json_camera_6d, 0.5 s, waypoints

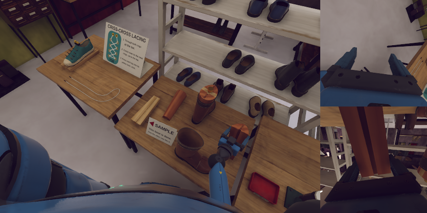R 417 148 778, 72 -49 50, -70 -43 57, 84. L -614 221 674, -53 26 81, -14 -96 22, 94. Base. Head 8 56. Camera 967, 0 -56 -83
{"right": {"position": [0.417, 0.148, 0.778], "rotation": [0.058, 0.759, 0.649, -0.696, -0.435, 0.571], "gripper": 0.084}, "left": {"position": [-0.614, 0.221, 0.674], "rotation": [-0.839, -0.008, -0.544, -0.136, -0.965, 0.224], "gripper": 0.094}, "base": [0.000, 0.000, 0.000], "head": [0.146, 0.982]}

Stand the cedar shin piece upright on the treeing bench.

{"right": {"position": [0.425, 0.192, 0.744], "rotation": [0.003, 0.588, 0.809, -0.488, -0.705, 0.514], "gripper": 0.076}, "left": {"position": [-0.614, 0.220, 0.674], "rotation": [-0.839, -0.008, -0.544, -0.136, -0.965, 0.224], "gripper": 0.094}, "base": [0.000, 0.000, 0.000], "head": [0.146, 0.982]}
